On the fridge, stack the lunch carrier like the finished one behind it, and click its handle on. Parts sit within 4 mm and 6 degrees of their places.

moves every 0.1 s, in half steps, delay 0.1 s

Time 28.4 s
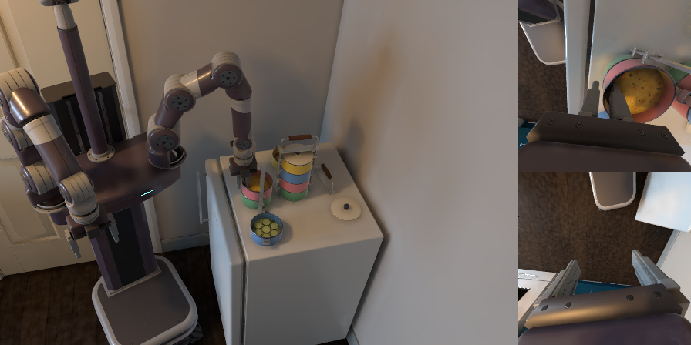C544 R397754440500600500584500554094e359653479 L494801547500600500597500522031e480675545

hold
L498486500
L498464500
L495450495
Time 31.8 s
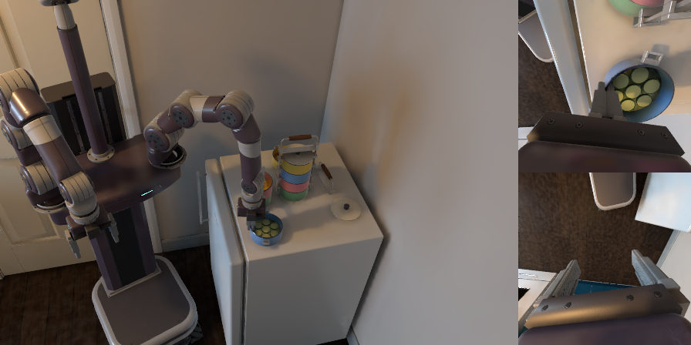C544 R397754440500600500584500554094e358653479 L502813508500600500600500498004e488687514

L496448498
L494414487
L489388478
L487374474
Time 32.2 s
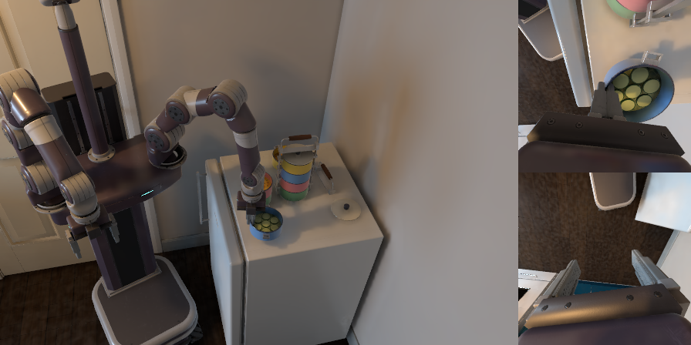C544 R397754440500600500584500554094e358653479 L502800506499600501600501499004e482679515

L485372478500498500500
L487372488500494500500
L490370501500492500500
L492372519498490498500
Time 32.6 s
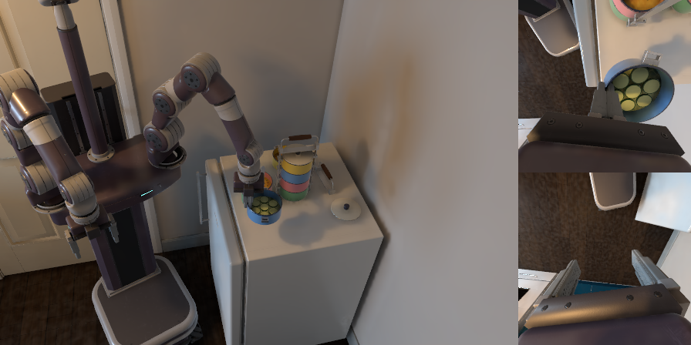C544 R397754439500600500584500554094e359653479 L499774503499600501600501501004e464662521

L491378539498488498500
L492390565500486498500
L493406588502486498500
L493432608502486498500
